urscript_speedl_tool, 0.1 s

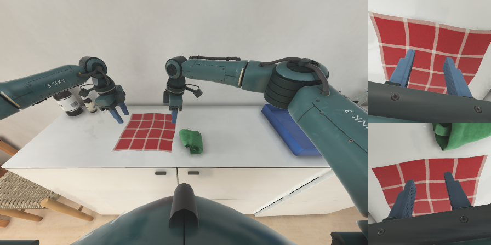R -45 347 411, -12 99 -1, 9 0 -100, 44. L -267 347 411, 13 99 0, 11 -1 99, 45. Base. Head 0 43. Camera 439, 0 68 73, 100 0 0

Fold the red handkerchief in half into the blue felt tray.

speedl(in_tool([-0.067, -0.017, 0.015, 0.00, -0.01, 0.30]), a=5) # right
rq_move(152) # right
speedl(in_tool([0.027, 0.023, 0.007, -0.02, -0.01, -0.24]), a=5) # left
rq_move(151) # left
set_base([0.000, 0.000, 0.00])
set_head([0.00, 0.00])
